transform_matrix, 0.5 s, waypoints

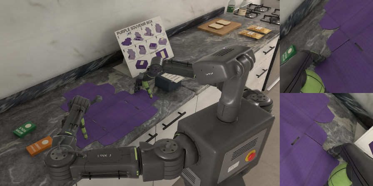R 626 -89 932, -13 -3 -99, 97 21 -13, 96, tips 15 -12 123, 21 106 124, 5 111 125, -13 107 122, -28 104 102. L 536 334 931, -12 -2 -99, -97 -20 12, 96, tips 15 12 123, 21 -107 124, 4 -110 124, -13 -107 122, -28 -104 102. Base. Camera -355 589 1759, 68 -46 -57, -55 -83 0
right matrix: -0.213 0.969 -0.126 0.626 0.977 0.210 -0.032 -0.089 -0.005 -0.129 -0.992 0.932; gripper: 0.096; thumb: 0.015 -0.012 0.123; index: 0.021 0.106 0.124; middle: 0.005 0.111 0.125; ring: -0.013 0.107 0.122; little: -0.028 0.104 0.102
left matrix: 0.206 -0.971 -0.119 0.536 -0.979 -0.204 -0.022 0.334 -0.003 0.121 -0.993 0.931; gripper: 0.096; thumb: 0.015 0.012 0.123; index: 0.021 -0.107 0.124; middle: 0.004 -0.110 0.124; ring: -0.013 -0.107 0.122; little: -0.028 -0.104 0.102
base: 0.000 0.000 0.000

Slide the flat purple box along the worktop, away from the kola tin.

right matrix: -0.213 0.967 -0.142 0.554 0.977 0.210 -0.034 -0.105 -0.003 -0.146 -0.989 0.930; middle: 0.005 0.104 0.126
left matrix: 0.213 -0.968 -0.132 0.465 -0.977 -0.212 -0.026 0.319 -0.003 0.135 -0.991 0.929; index: 0.021 -0.106 0.124; middle: 0.004 -0.103 0.126
